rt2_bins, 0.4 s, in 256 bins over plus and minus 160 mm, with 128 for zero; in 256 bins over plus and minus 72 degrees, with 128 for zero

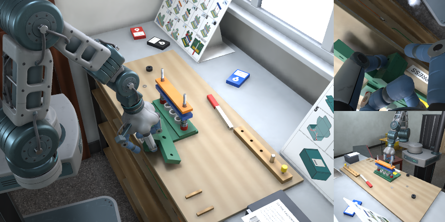R 378 -58 46, 26 1 -97, -2 100 0, 25, tips 0 -18 159, 47 0 157, 0 27 158, 23 0 98. Base. Camera 217 -792 826, 21 72 -66, 96 -29 -2

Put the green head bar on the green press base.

0 130 129 132 128 128 128 238 128 127 128 128 128 128 128 127 127 128 128 128 128 128 128
